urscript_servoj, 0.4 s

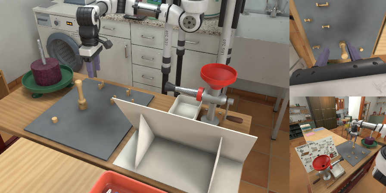R joints 84 97 -81 101 -81 97 -82, 662 -276 1041, 1 0 -100, 99 17 1, 53. Torso joints 683. Base. Camera 1400 291 1558, -74 -34 -58, -41 91 -1
servoj([1.4682, 1.6911, -1.4136, 1.7552, -1.4207, 1.6956, -1.4350])
rq_move(132)
set_torso([0.683])
set_base([0.000, 0.000, 0.0000])

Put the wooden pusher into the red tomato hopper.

servoj([1.4199, 1.6662, -1.4658, 1.5153, -1.4825, 1.6767, -1.6559])
set_base([0.000, 0.000, -0.0001])
